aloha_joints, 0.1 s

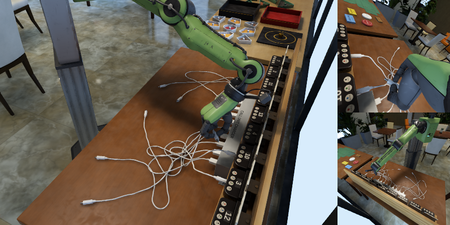R joints 52 55 6 -93 130, 263 -711 953, 1 -8 -100, -100 4 -2, 0, tips 18 36 106, 19 55 108, 7 45 62, -10 43 56. Torso joints 801. Base. Camera -69 -1188 1536, 27 71 -65, 94 -35 1
[0.910, 0.967, 0.096, -1.620, 2.261, 0.00, 0.018, 0.036, 0.106, 0.019, 0.055, 0.108, 0.007, 0.045, 0.062, -0.010, 0.043, 0.056, 0.801, 0.000, 0.000, 0.000]

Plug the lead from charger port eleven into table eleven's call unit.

[0.902, 0.902, 0.196, -1.758, 2.251, 0.00, 0.021, 0.052, 0.096, 0.023, 0.039, 0.096, 0.007, 0.045, 0.062, -0.010, 0.042, 0.057, 0.799, 0.000, 0.000, 0.000]
